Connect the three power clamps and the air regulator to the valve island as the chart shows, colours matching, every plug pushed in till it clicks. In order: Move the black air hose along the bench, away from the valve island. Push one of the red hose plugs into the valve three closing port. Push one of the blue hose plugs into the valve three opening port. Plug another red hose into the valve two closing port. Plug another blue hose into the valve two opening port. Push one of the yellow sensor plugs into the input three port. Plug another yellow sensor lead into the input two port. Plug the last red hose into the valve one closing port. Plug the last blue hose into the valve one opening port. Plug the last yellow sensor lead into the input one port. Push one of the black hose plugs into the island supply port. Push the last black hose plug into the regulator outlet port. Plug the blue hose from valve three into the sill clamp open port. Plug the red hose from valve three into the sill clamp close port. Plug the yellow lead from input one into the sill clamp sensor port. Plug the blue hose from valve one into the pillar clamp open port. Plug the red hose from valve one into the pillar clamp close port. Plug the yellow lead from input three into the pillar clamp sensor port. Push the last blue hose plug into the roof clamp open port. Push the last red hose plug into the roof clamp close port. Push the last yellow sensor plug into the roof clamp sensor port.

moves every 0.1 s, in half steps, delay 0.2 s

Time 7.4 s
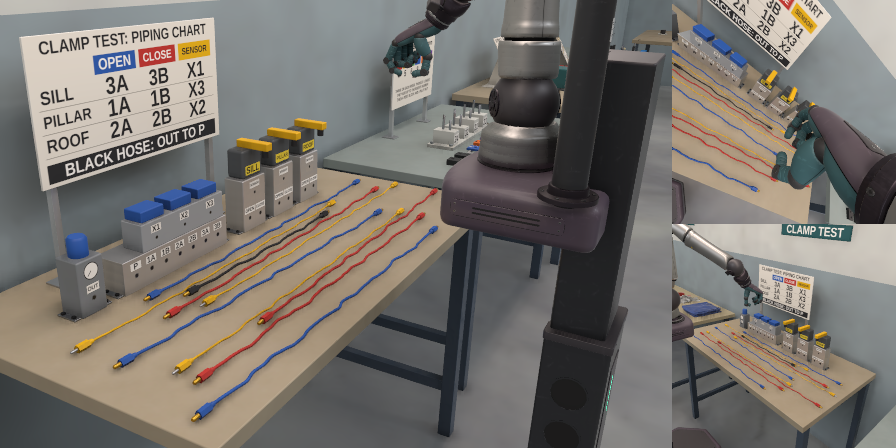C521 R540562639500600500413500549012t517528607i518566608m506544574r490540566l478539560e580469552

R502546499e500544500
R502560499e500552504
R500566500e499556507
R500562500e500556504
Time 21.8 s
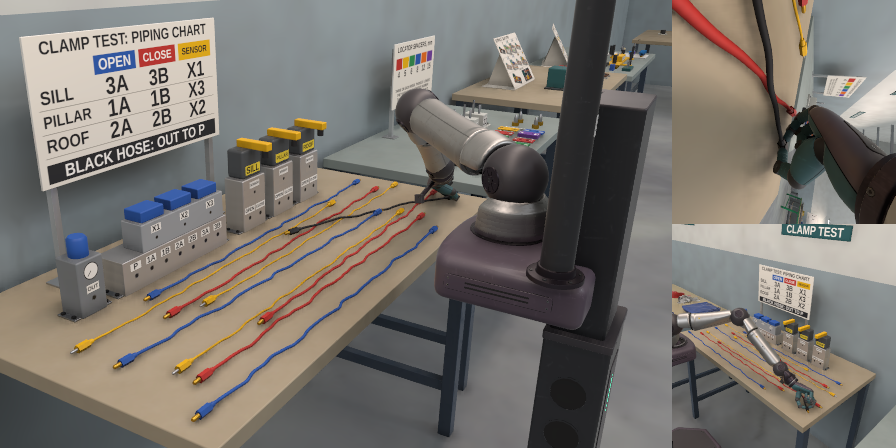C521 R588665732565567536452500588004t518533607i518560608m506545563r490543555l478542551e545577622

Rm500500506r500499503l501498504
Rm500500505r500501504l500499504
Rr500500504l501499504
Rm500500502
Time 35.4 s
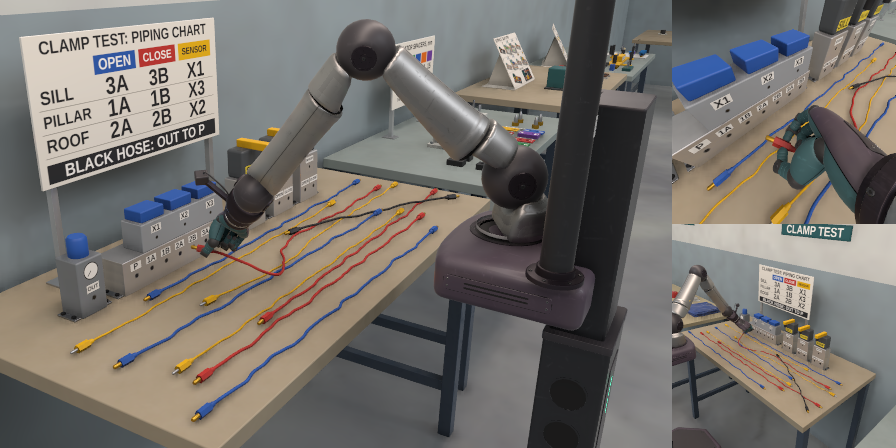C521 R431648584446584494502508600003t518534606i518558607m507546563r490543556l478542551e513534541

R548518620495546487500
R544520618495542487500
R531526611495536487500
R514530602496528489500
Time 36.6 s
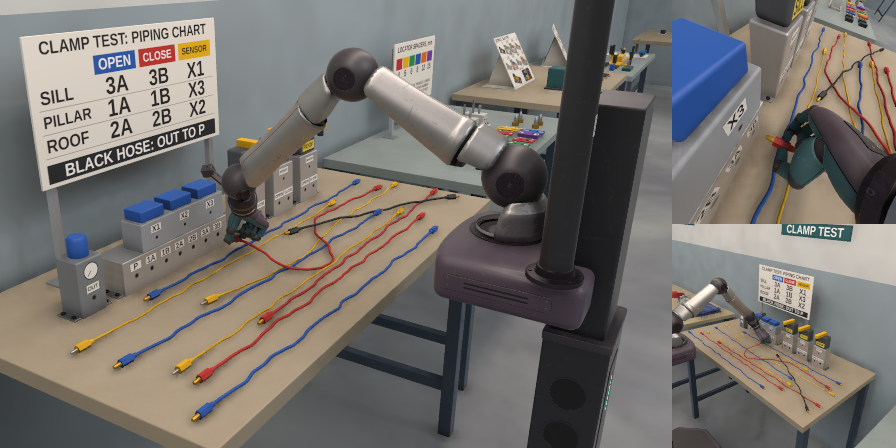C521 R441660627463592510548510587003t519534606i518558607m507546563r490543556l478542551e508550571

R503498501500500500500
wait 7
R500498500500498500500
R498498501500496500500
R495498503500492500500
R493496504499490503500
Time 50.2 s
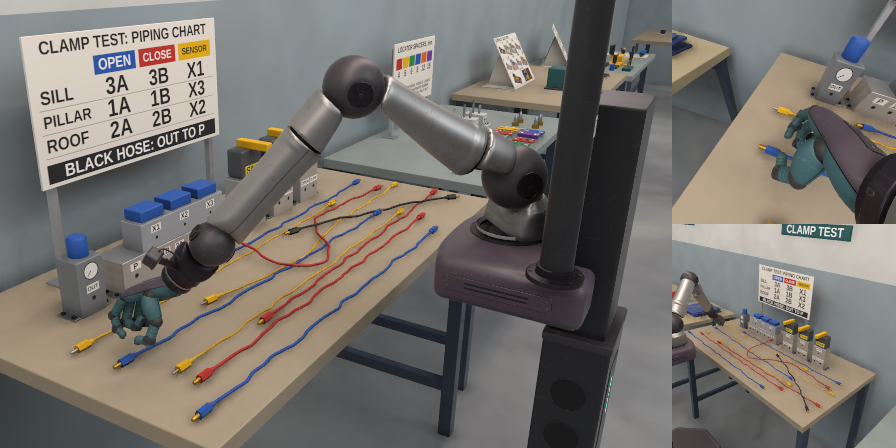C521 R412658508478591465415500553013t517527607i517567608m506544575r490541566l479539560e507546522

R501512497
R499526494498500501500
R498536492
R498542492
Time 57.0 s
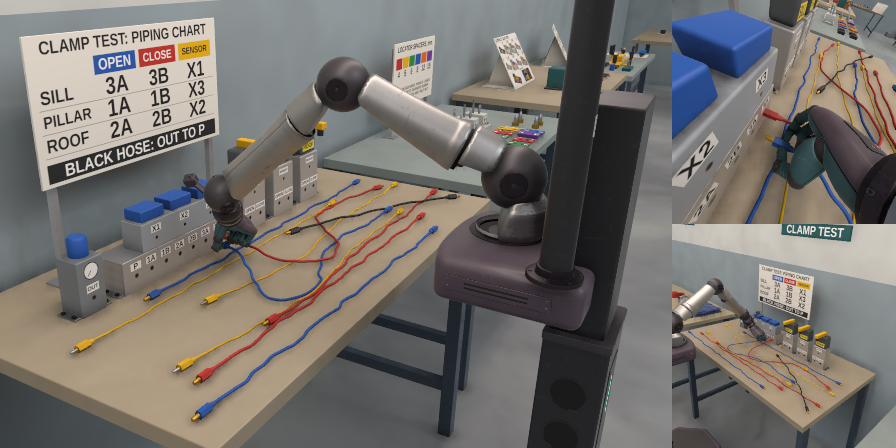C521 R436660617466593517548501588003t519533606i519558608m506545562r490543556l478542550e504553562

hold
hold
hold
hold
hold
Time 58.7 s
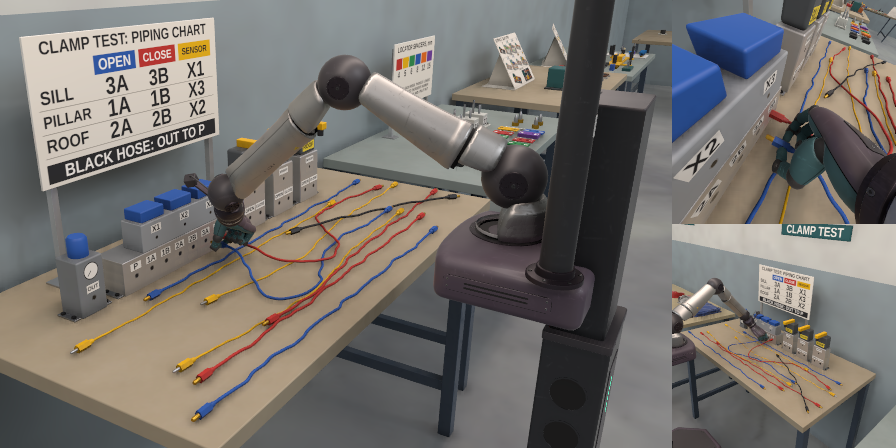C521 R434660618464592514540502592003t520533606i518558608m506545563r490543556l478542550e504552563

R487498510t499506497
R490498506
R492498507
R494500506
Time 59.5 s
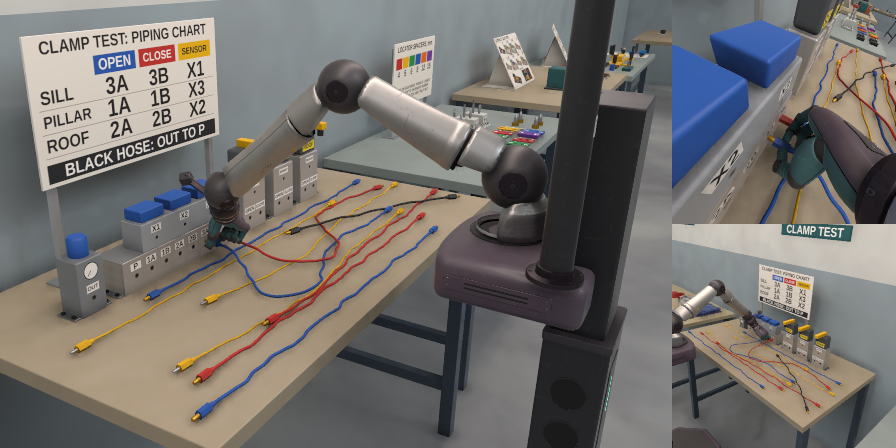C521 R430660620463592513538502593003t519534606i518558608m506545563r490543556l478542550e504554565

Rt501513493i502488493
Rt501515492i503486492
Rt501516491i503485491
Rt501517491i503484491
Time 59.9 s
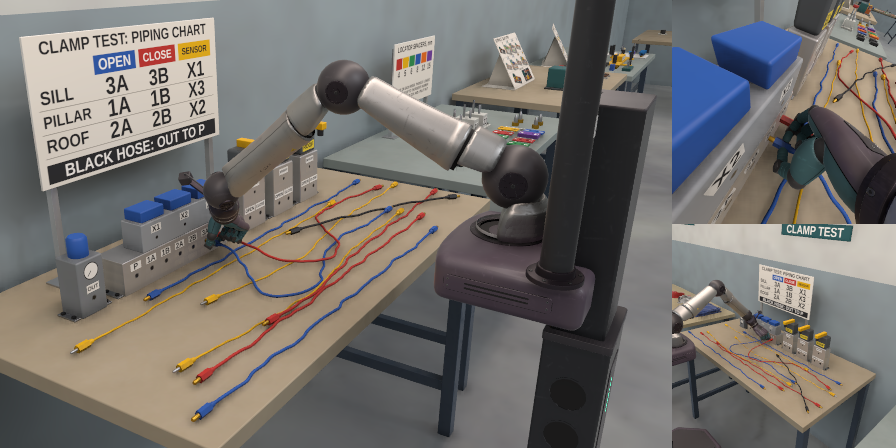C521 R430660621463592513538502593003t518534606i518558607m506545563r490543556l478542550e504554566

hold
Rt502517490
hold
hold
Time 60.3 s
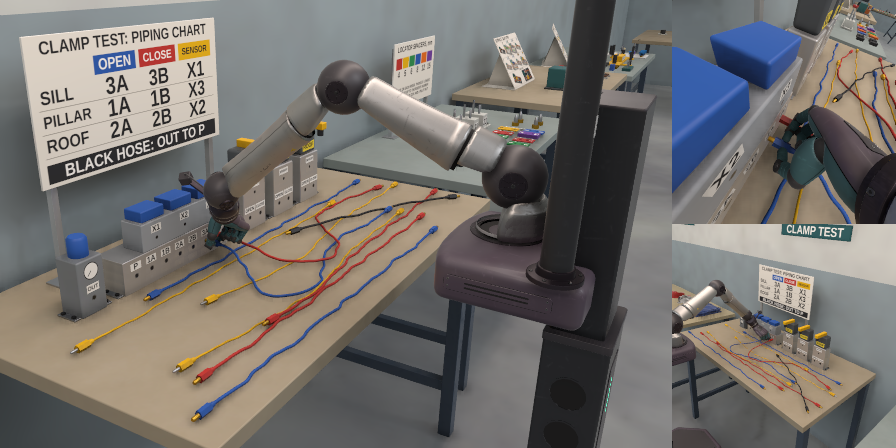C521 R430660621463592513538502592002t518534606i519558608m506545563r490543556l478542550e504554566

R497498502500498500500t502522486i504480486
R493496504502498499500t502523485i504479485
R490496506506500499500t503523485
R487494505508500498500
R485494506512500498500
R484492504514498497500
R482492505514498497500
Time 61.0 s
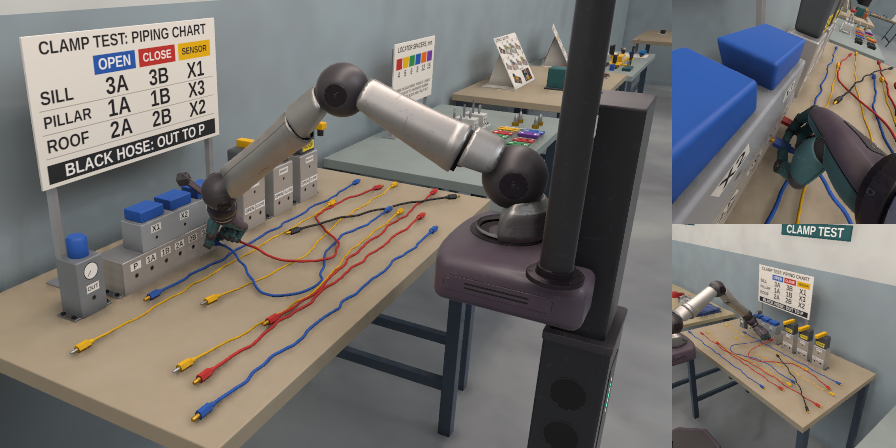C521 R429660621464592516538499592002t518534606i518557608m506545563r490543556l478542550e503556565

R482490505516498496500
R483492503516498496500
R483494503516498496500
R481496504515498498500e486526476
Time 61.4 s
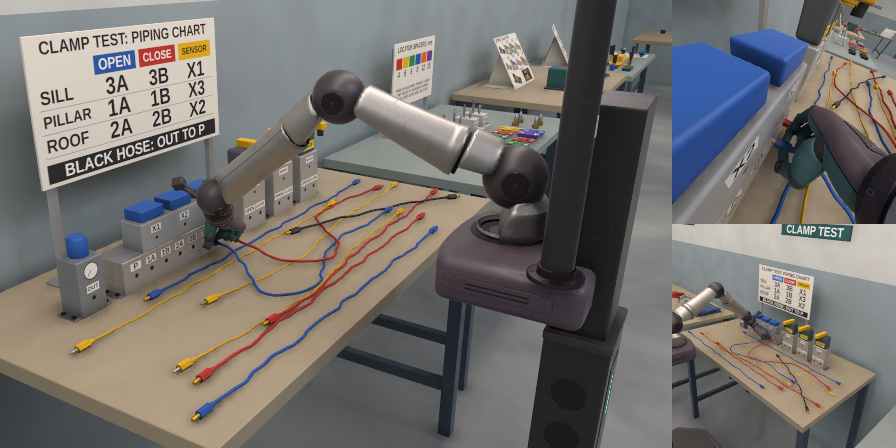C521 R428659622467592521538492592002t517534606i518558608m506545563r490543556l478542550e501559562

R488498502512498498500
R488498502
hold
hold
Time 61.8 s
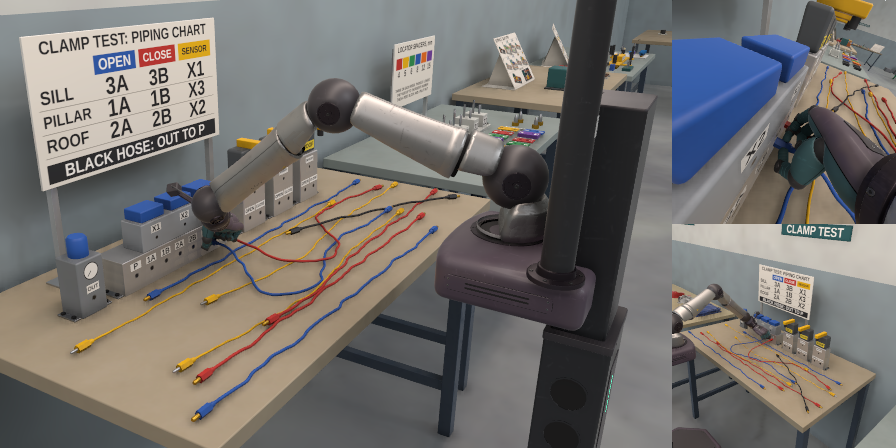C521 R427659623469590530537482591002t517534606i518558608m506545563r490543556l478542550e499562559

hold
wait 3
R492498502t502512494i503488494
R495498503t501500500i500499500
R498498501500500500500t500498500i499501499
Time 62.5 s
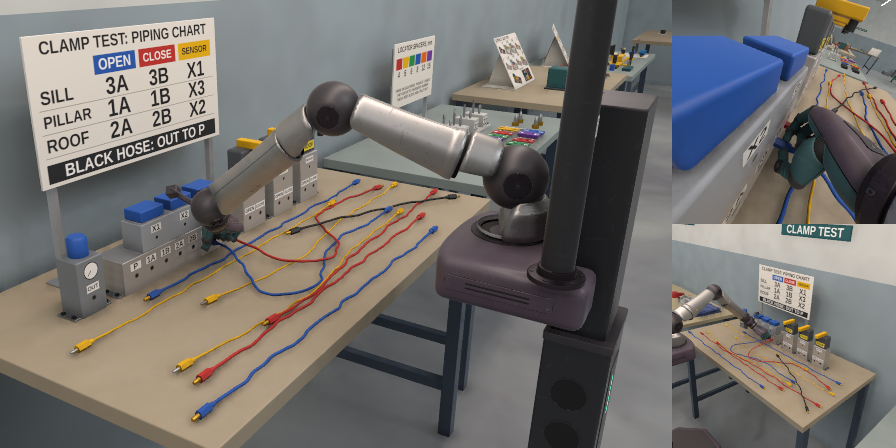C521 R427659623470590532537481591002t517534606i518558608m506545563r490543556l478542550e499563558

R500498500t500496501i496503499
Rt500494500i498506499m500499503r500499502l500499501
R506498499t500494500i498506499m500500506r500500504l501498505
R506496499t500498500i498504500m500500506r500499505l501499504
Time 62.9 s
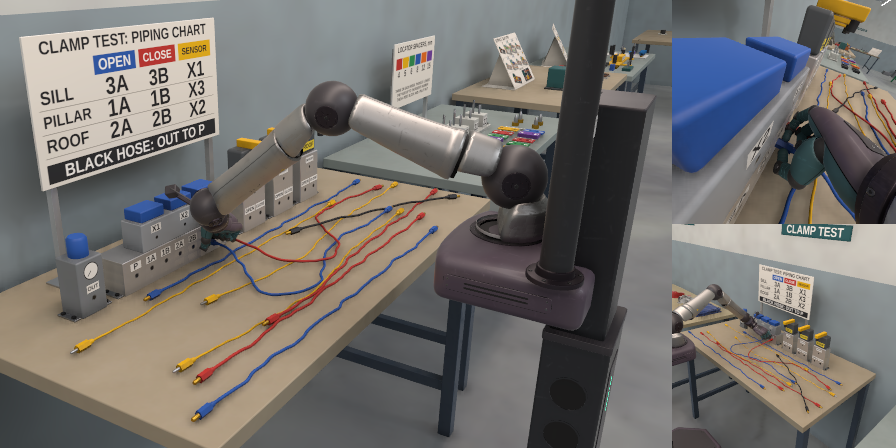C521 R427659623469590532537481591005t517532606i519560608m506545563r490543556l478542550e499563558

Rt500501500i499501500m500500506r500499503l501498504
Ri500499500m500499505r500497504l500499504
Rm500499504r500498504l500499504
Rm500500502l500501503
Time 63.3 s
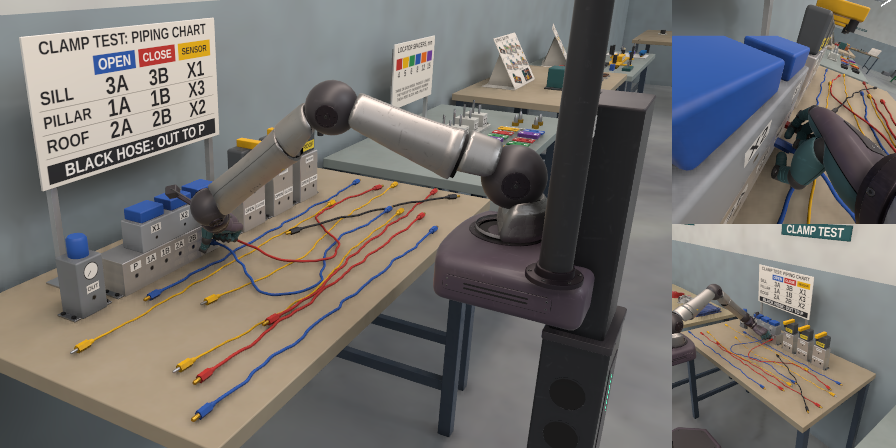C521 R427659623470590532537481591012t517528607i517566608m506544570r490542561l478540555e499562558

Rm500500501r500500502l501500502
R504494500t500499500i500501500m500500501
R507486496r500500501
R515474487
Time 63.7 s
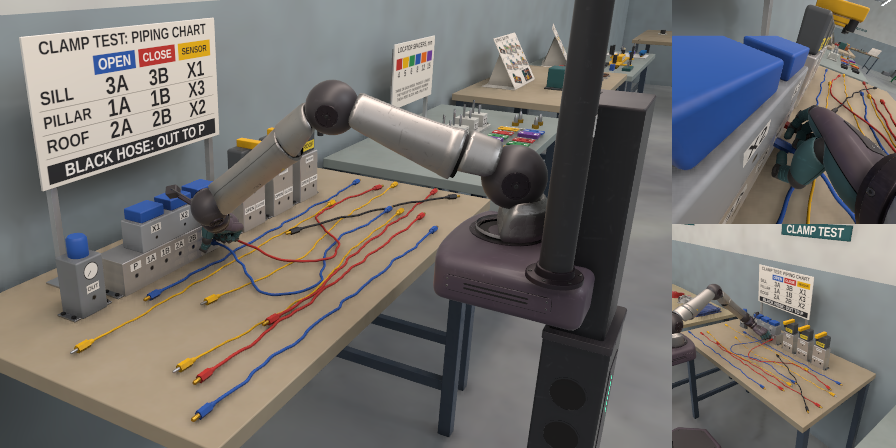C521 R427659623470590532537481591010t517529606i517565608m506543573r490540565l478539559e499562558

R530460476
R551450460500498500500
R569446443498496501500
R573454422498488501500e541408442
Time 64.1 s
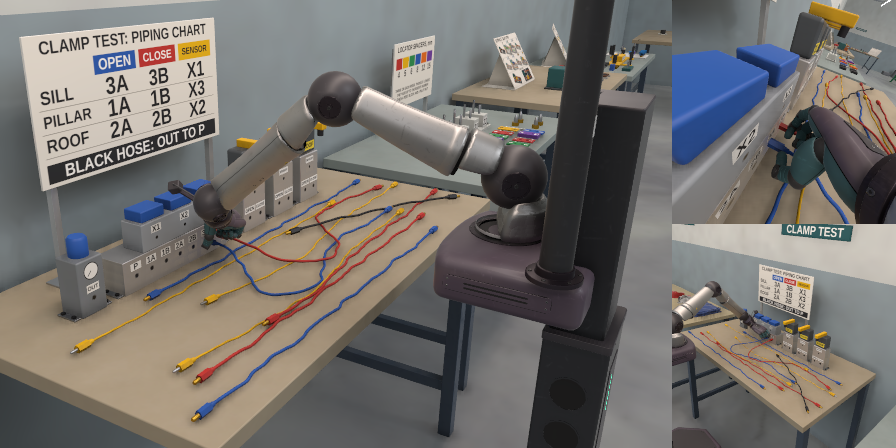C521 R430655620469590532537481591012t517528606i517566608m506543574r490540566l479539560e500558556

R561466401496476500500e542416437
R543480388495464498500e540432436
R525490382494458497500e538444442
R516496383494454497500
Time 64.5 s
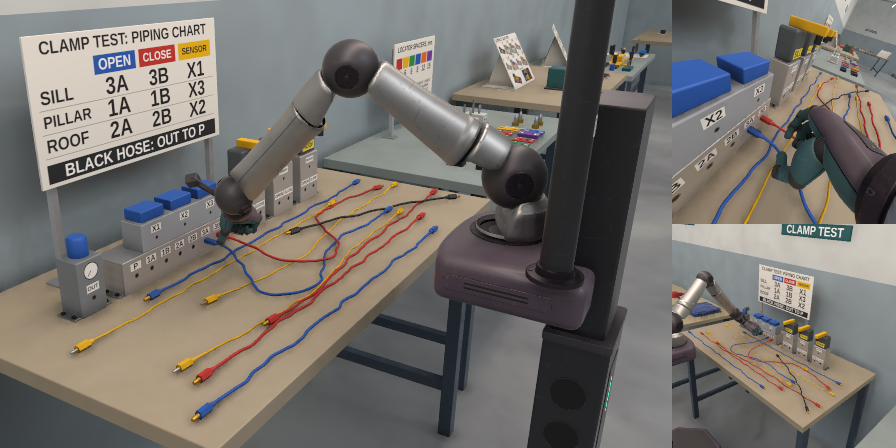C521 R440648607466590528529482594012t517528606i517566608m506543574r490540566l479539560e506543548

R512498383492452498500
R512500383492452498500
R509498382493452499500
R509498382493452499500
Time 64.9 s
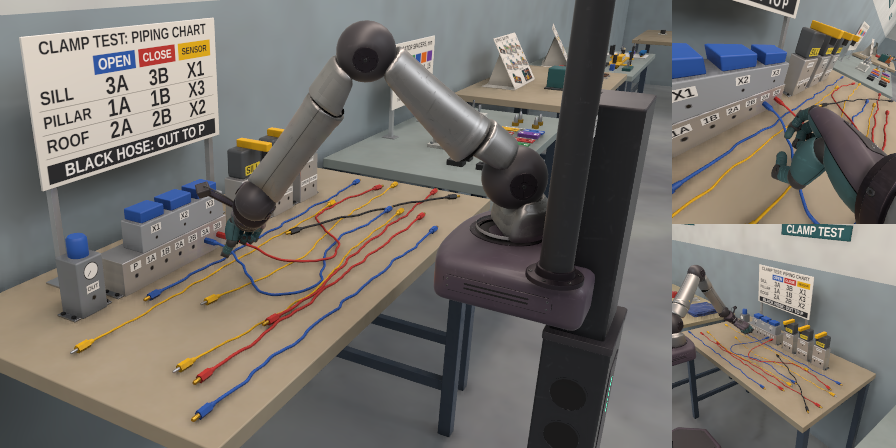C521 R442648587462591515504485599012t517528606i517566608m506543574r490540566l479539560e513535539

R509498382493452499500
R509498382492452498500
R511500381492452498500e527480466
R509498382492452498500
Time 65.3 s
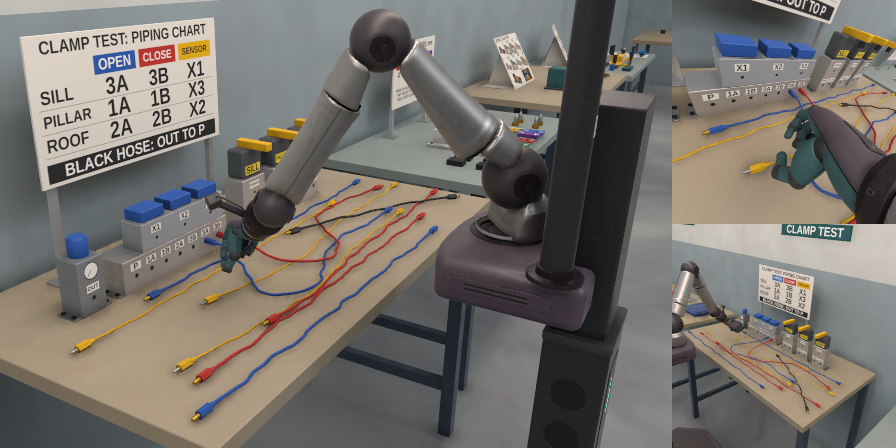C521 R443647570460592503480489597012t517528606i517566608m506543574r490540566l479539560e518530532

R509500382493452499500
R509498382493452499500
R510500384493452499500
R509498382492452498500
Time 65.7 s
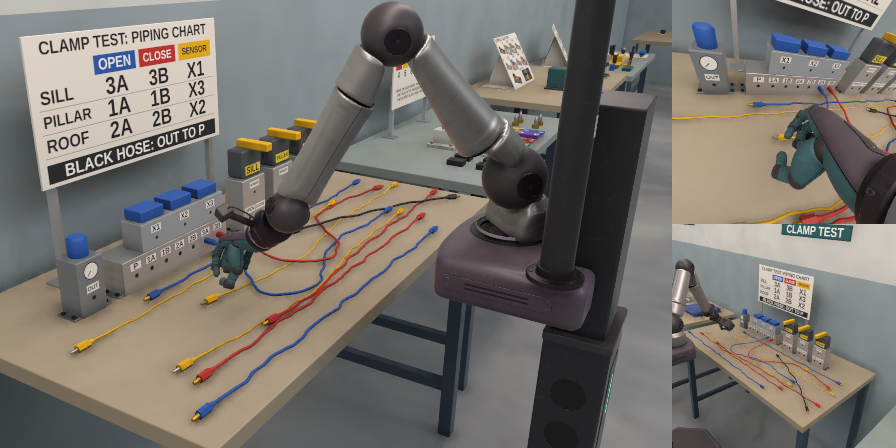C521 R444648547463592487452493587012t517528606i517566608m506543574r490540566l479539560e522527527

R509498382492452498500
R508498380492452498500
R510502379493454499500
R509512382493458499500
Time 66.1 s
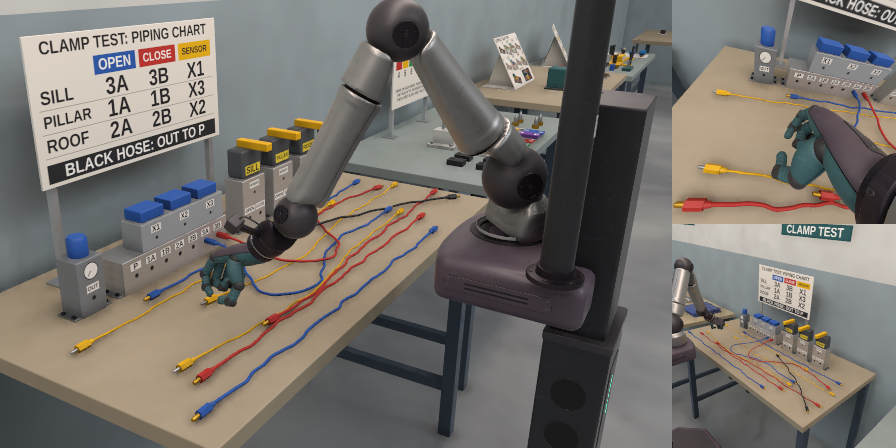C521 R445648529469592476432497574012t517528606i517566608m506543574r490540566l479539560e524525527

R509526391493468499500
R508538408496478500500
R505542428
R505538449
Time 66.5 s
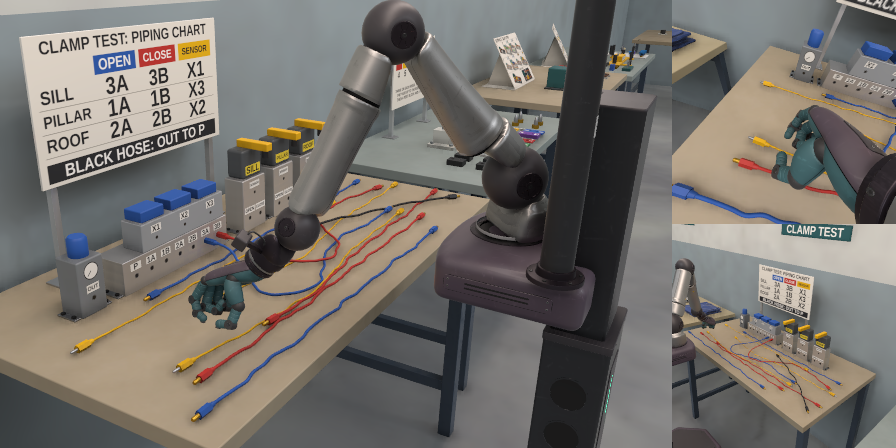C521 R447650508477591465416500554012t517528606i517566608m506543574r490540566l479539560e522526528

R505528465
R505516481
R502508492
hold
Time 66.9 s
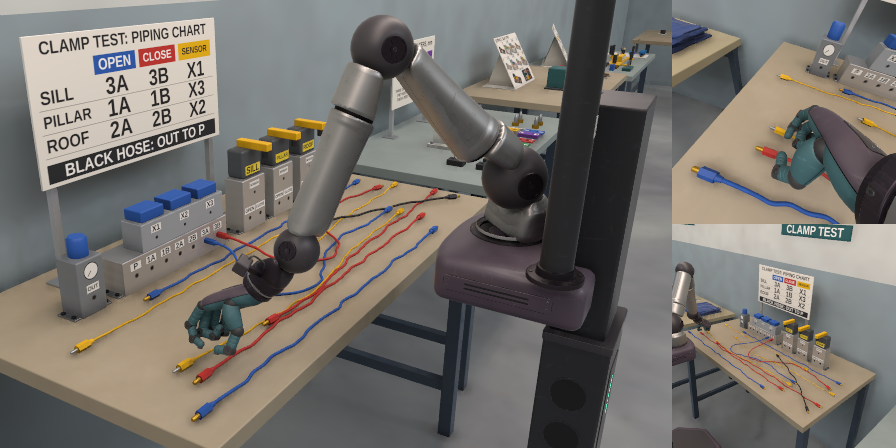C521 R448657499479591464414500551012t517528606i517566608m506543574r490540566l479539560e518531524

hold
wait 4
R502504499
R501512497
R499526494500498500500
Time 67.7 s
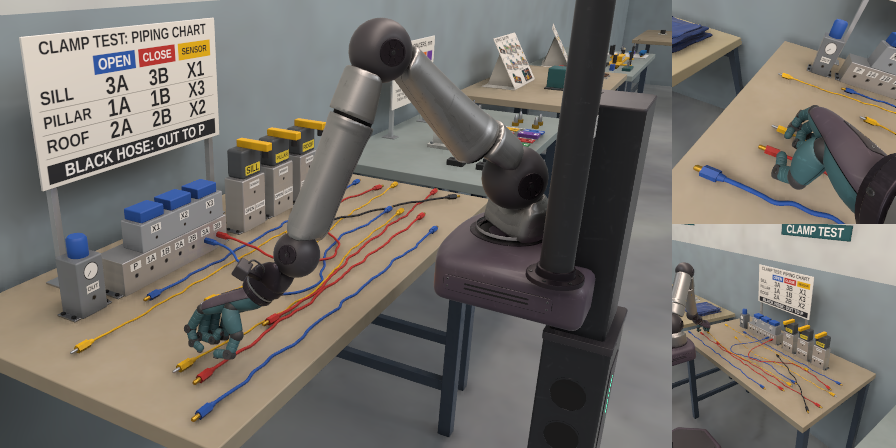C521 R447657498478591464414500551012t517528606i517566608m506543574r490540566l479539560e517532523

R498536492
R497540490
R497538490
R498530492
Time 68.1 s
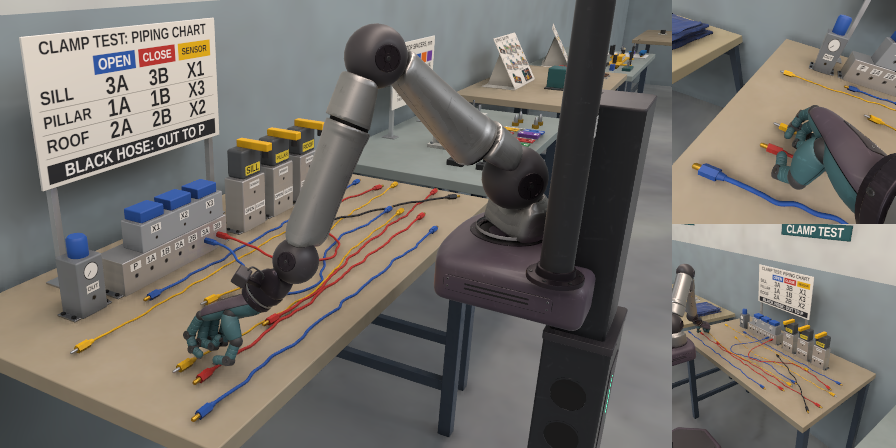C521 R447661497479591464414500551012t517528606i517566608m506543574r490540566l479539560e515535523

R500520496
R502512499
hold
hold
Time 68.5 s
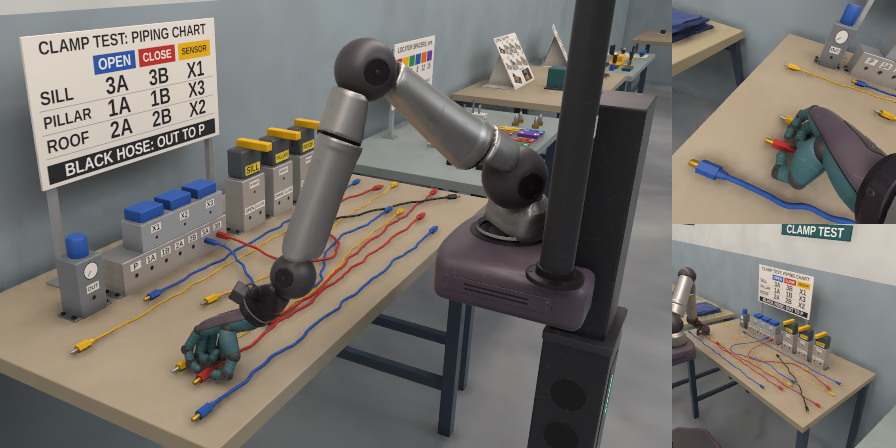C521 R446666496479591464414500551012t517528606i517566608m506543574r490540566l479539560e511540522

hold
Rt500505500i500495500
hold
hold
Rt500500501i501496500
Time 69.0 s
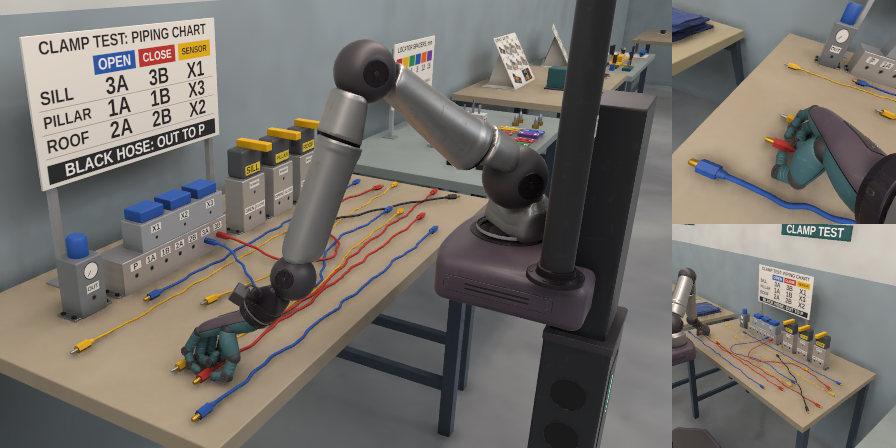C521 R446667496479591463414500551011t518529606i518565607m506543574r490540566l479539560e511540522

Rt499497500i500496500
Ri500496500
R504502500t500505498i501495498m500500499r500501499l500500499
Rt501515494i502490494m500500497r500500497l500500497
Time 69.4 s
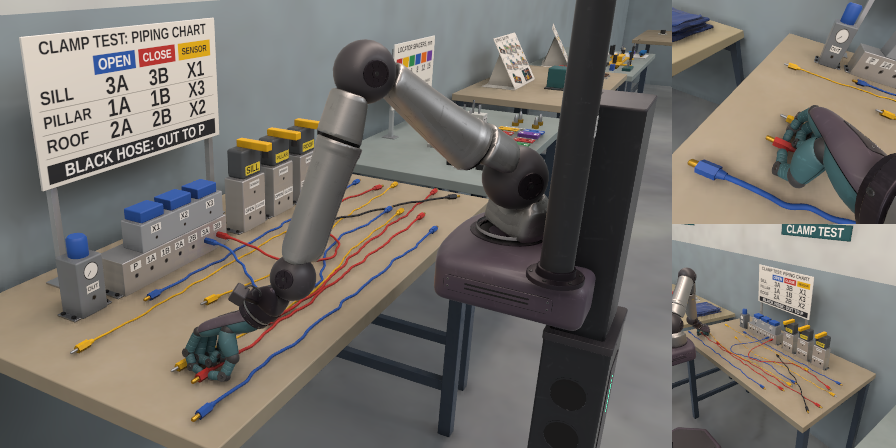C521 R446667496479591464414500551005t518531606i518560608m506543574r490540566l479539560e511541522

Rt502520490i503485490l501500497
Rt502518491m500500497r500500497
Rt502519491i503484492m500500497r500500497l501501497
Rm500500497
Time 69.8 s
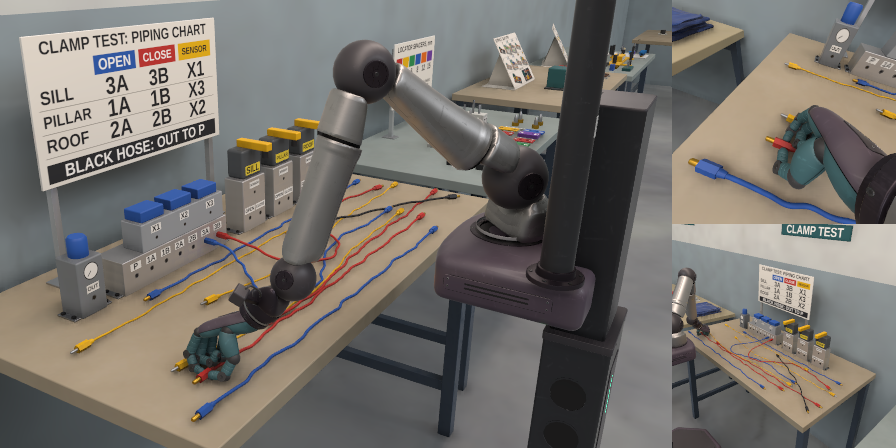C521 R446667496479591463414500551002t518533605i519558606m506543572r490540564l479539558e511541522

Rt502518490i502484491m500500497r500500497l500500498
Ri503484490m500500497r500501497l500500498
hold
Rm500500497r500501498l500501498
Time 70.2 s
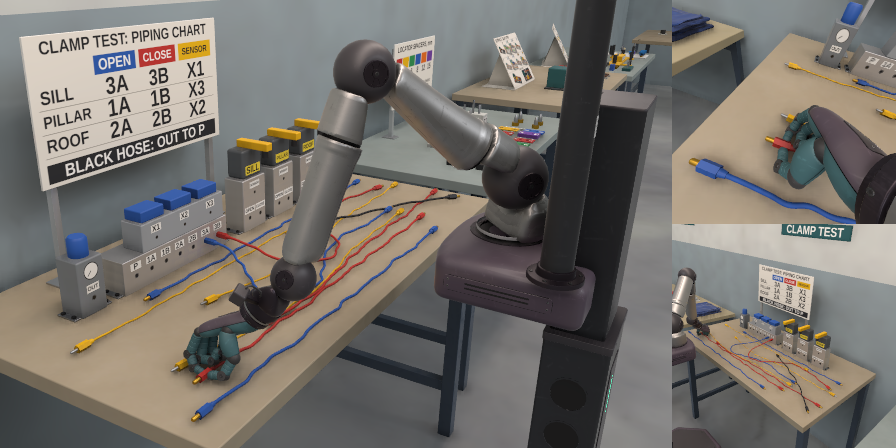C521 R446667496479591463414500551001t518534606i519558607m506543568r490540560l479540554e511541522

hold
R501492502t502517490i502485491m500501498r500501498
R502480503498500501500
R499456507498502504500t502516491i502485492m500501499r500501499l500501499
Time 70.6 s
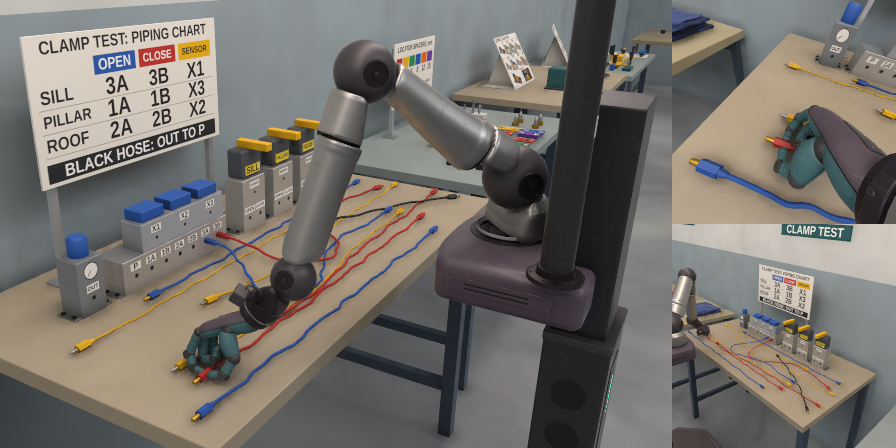C521 R446667496479591463414500551001t518535606i519558607m506543565r490541558l479540552e511541522

R496436514496506505500t502512493i500489494m500501499r499501499
R485434534494518506500t502507496i500493497m500501498l500501499
R473442554494532506500t502506497i501495498r500501499l500501499
R463458572496542505500t502507496
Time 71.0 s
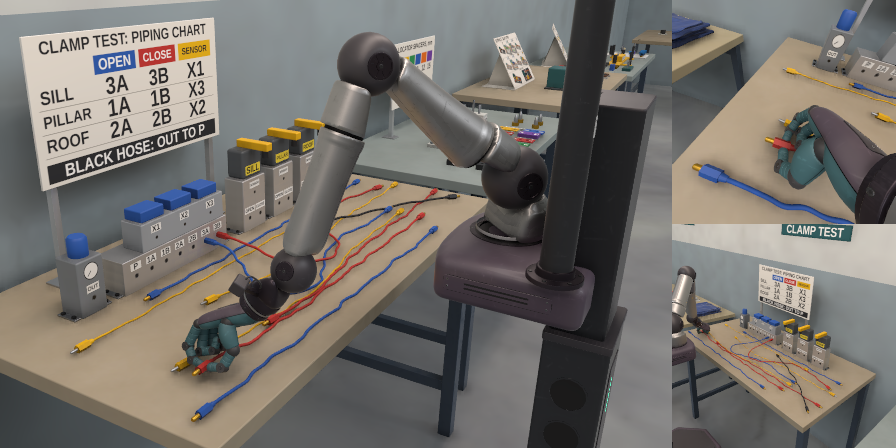C521 R446663496478590463414500551002t517535606i519558607m506545563r490542556l478541551e514537523

R458470579496546505500m500500501r500501500
R456476580496548505500
R457480582496550505500
R458480584496550505500
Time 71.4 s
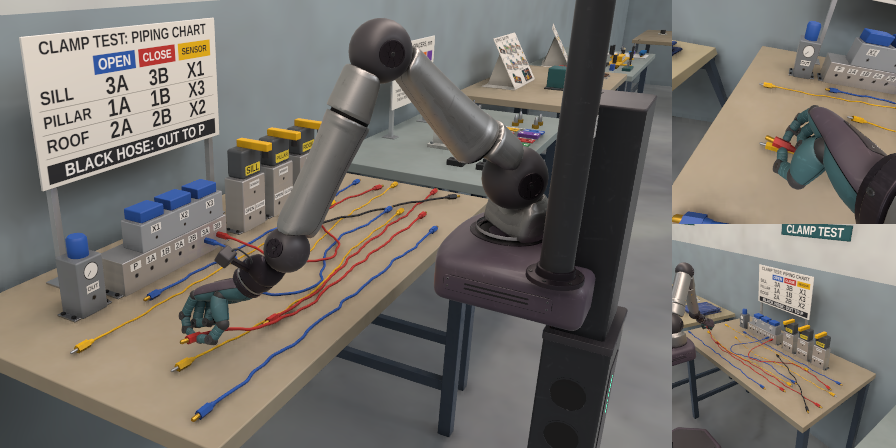C521 R440654506468588466426499568003t519534606i518558607m506545562r490543555l478542550e517532523

R456480585496550505500
R455480583496550505500
R456480585496550505500
R458482584496550505500
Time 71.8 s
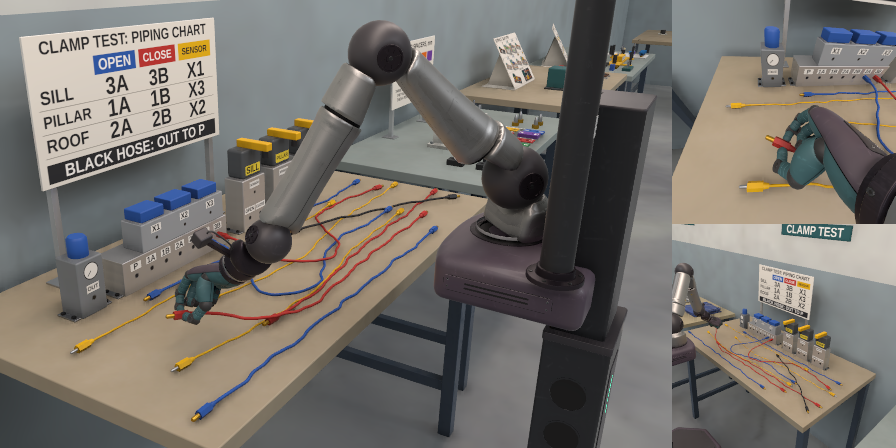C521 R432651520457586474448500585003t519534606i518558607m506545563r490543556l478542550e517533522

R461482584496550505500
R469486596497550502500
R482492607497548499500
R504502620498546497500
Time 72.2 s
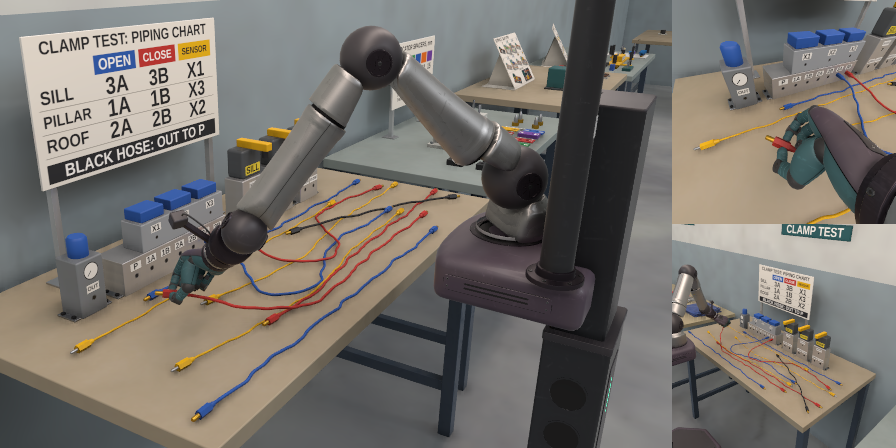C521 R425648533449585484471501596003t519534606i518558607m506545563r490543556l478542550e513536526

R520508629499544494500e483514547
R532512634500544491500e484514548
R535514634499542489500e484516553
R536516636498542488500e484520557
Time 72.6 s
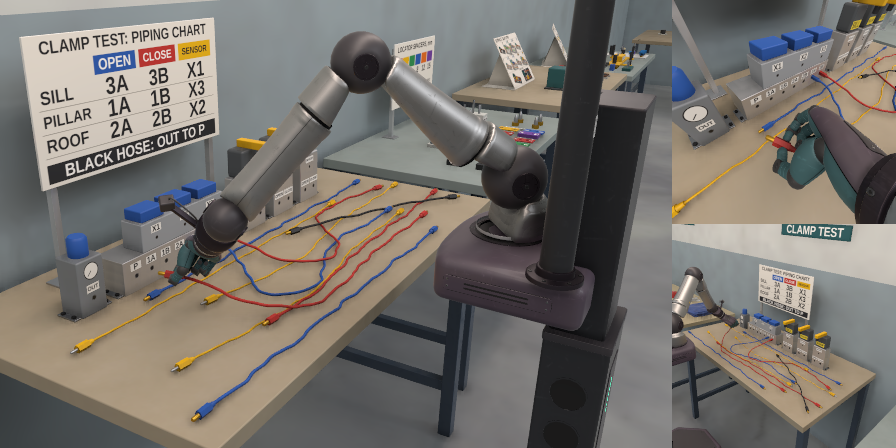C521 R422648553447585498500503600003t519534606i518558607m506545563r490543556l478542550e510539534

R536516636498542488500
R535516634499542489500
R531518632499538489500
R521524622499532489500
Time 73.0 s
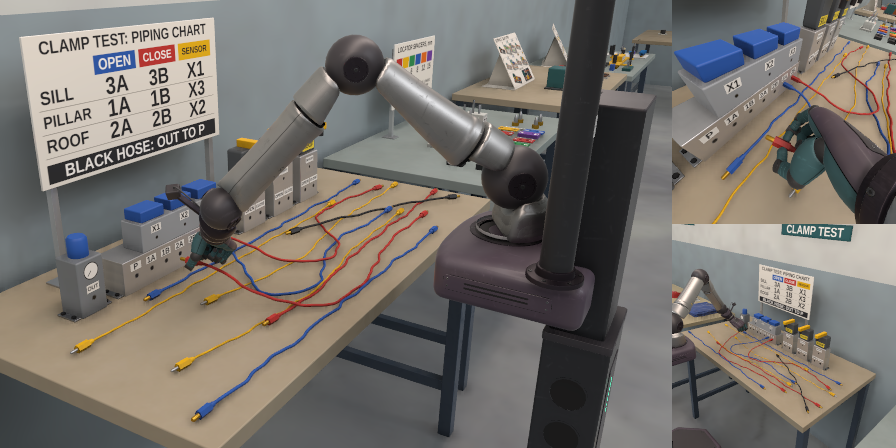C521 R427650573453588508522503598003t519534606i518558607m506545563r490543556l478542550e508541543

R510528611497526490500
R499532592498518492500
R494530575496512493500
R493524552497508495500
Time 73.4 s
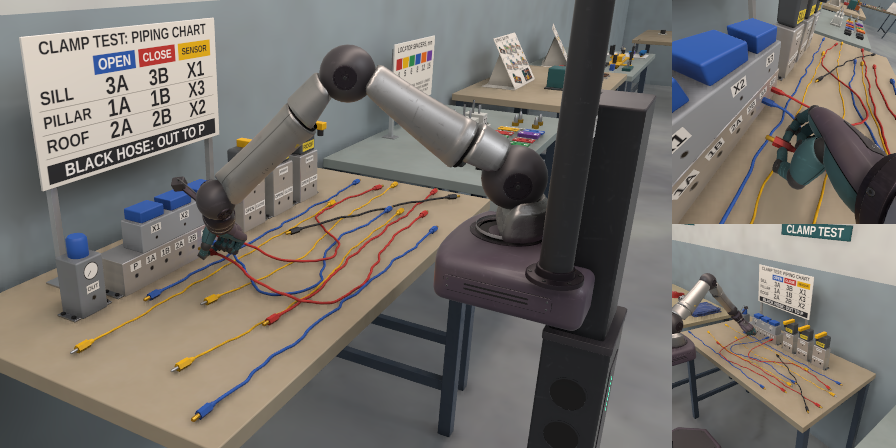C521 R432654594461591516542502591003t519534606i518558607m506545563r490543556l478542550e505547554

R495516535
R496508518
hold
hold
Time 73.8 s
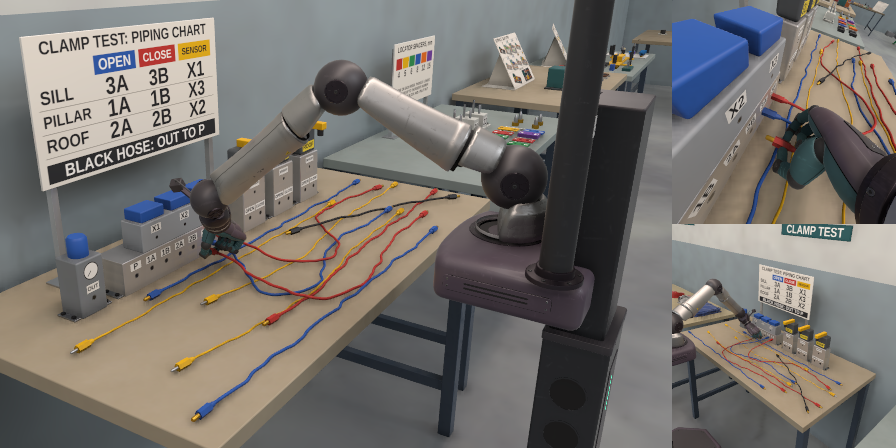C521 R430659607466593517549502587003t519534606i518558607m506545563r490543556l478542550e503554560

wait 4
R501498502500498500500
R499496503501496502500
R494496506501492502500
R491496508502490503500
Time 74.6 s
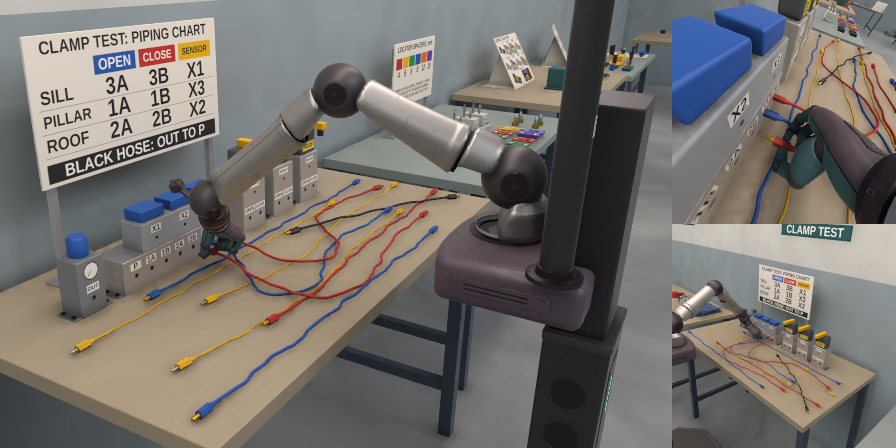C521 R430660608466593517549502587003t519534606i518558607m506545563r490543556l478542550e502555561

R485496511501490502500
R484498512
R484498512
R487498510
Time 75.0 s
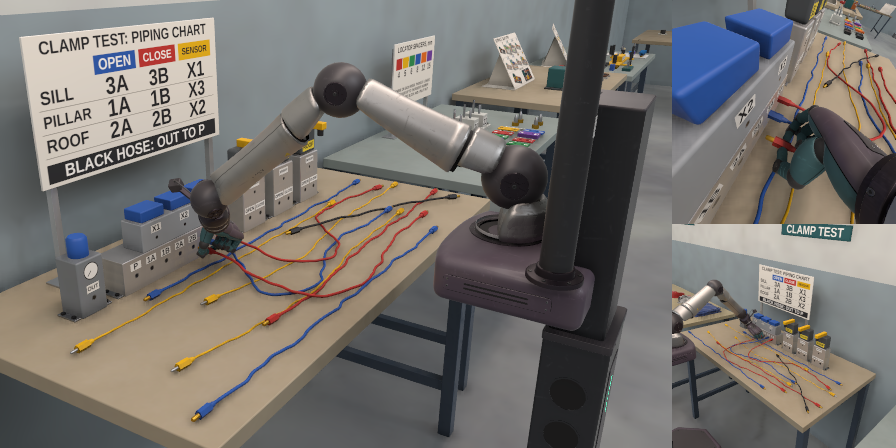C521 R429660608465592516545502589003t519534606i518558607m506545563r490543556l478542550e502555561

R488498507
R491498505501500502500
R491498505t500507496i501494497e494512497
R494498506e494510494
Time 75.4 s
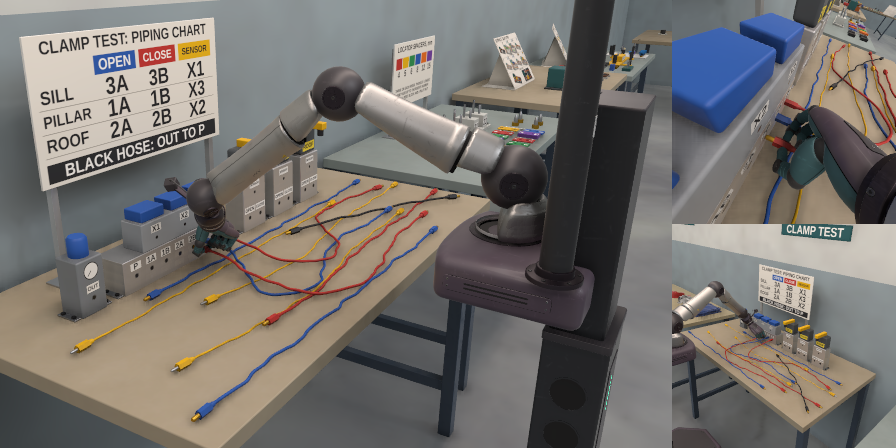C521 R425660610464592515543502590003t519534606i518558607m506545563r490543556l478542550e502557562

hold
Rt501508496i502492496
Rt501510495i502490495
Rt501511494i502489495
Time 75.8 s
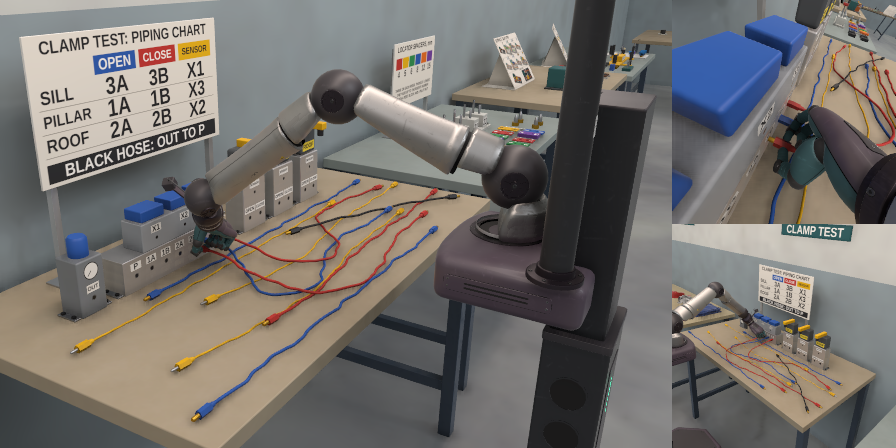C521 R424660611464592516543501590003t518534606i518558607m506545563r490543556l478542550e501558562

Rt502513493i502488494
Rt502515492i502487493
Rt502516491i502486492
hold
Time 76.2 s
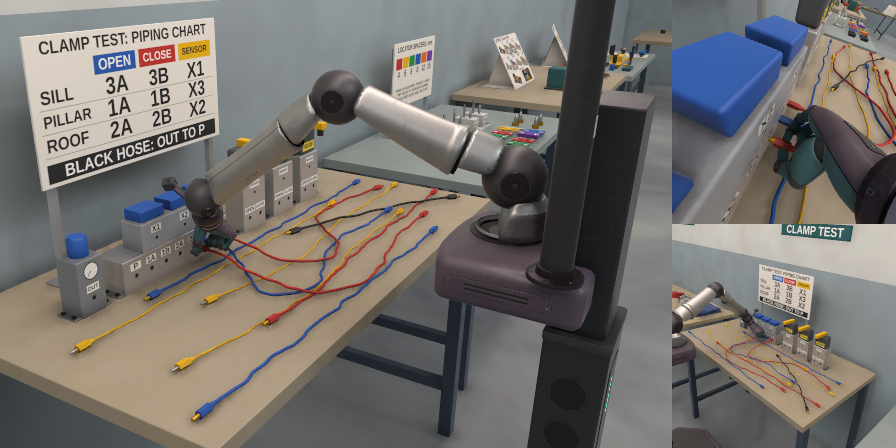C521 R424660611464592516543501590003t518534606i519558607m506545563r490543556l478542550e501558562

Ri498485490
hold
hold
hold
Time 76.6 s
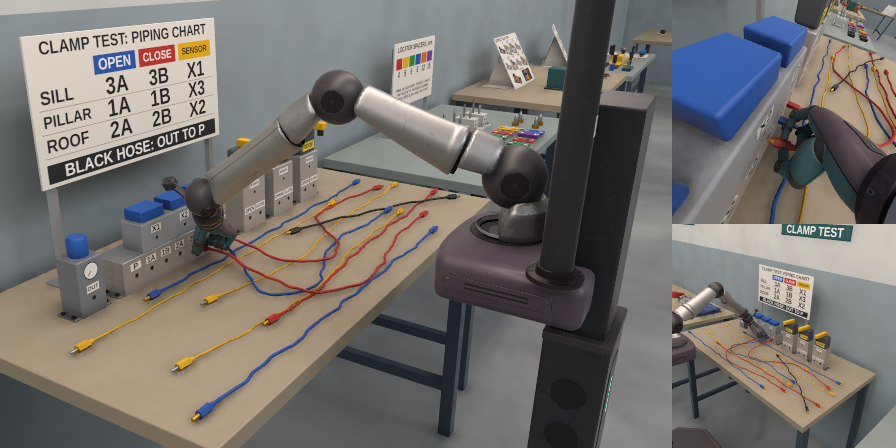C521 R424659611464592516544501590002t517535606i522558608m506545563r490543556l478542550e501558562

hold
R498498501t504517490i503483490l501500501
R495500503502500499500t505520487i504481487
R490498503505500497500t505521487
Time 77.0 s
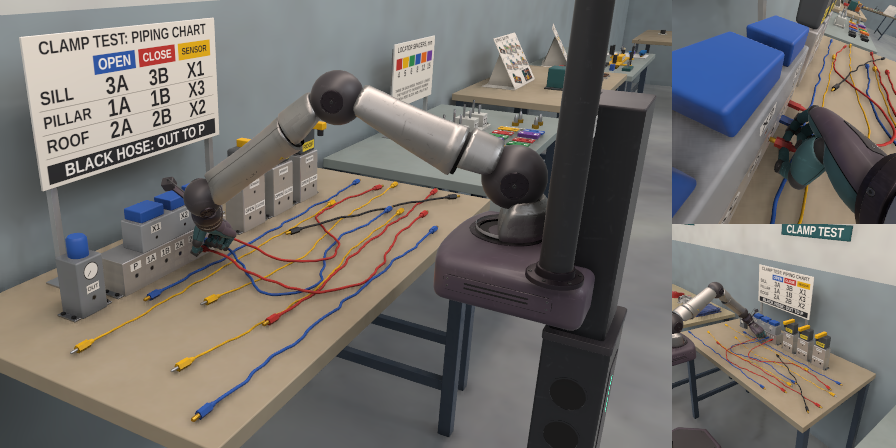C521 R424660611464592516543501590002t517535605i519558607m506545563r490543556l478542550e501558562

R485496506508498498500t504522486i504479486
R483494507511498496500
R485494506514498497500
R484494504516500496500
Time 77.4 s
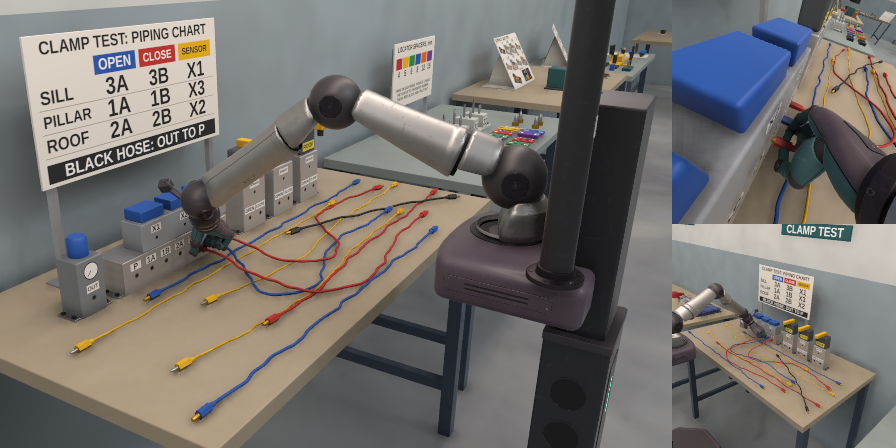C521 R423660612465592519543498590002t517535605i518558607m506545563r490543556l478542551e500560561

R483492503516500496500
R483492503516500496500
R483494503514498497500
R486498503514498497500
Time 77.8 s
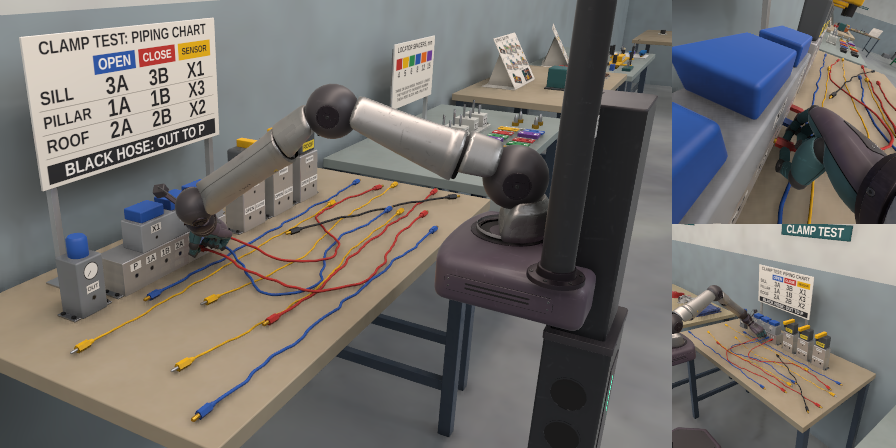C521 R422660612469591526543489589001t516536605i518559608m506545563r490543556l478542551e499564558

R489498501512498498500
hold
hold
hold
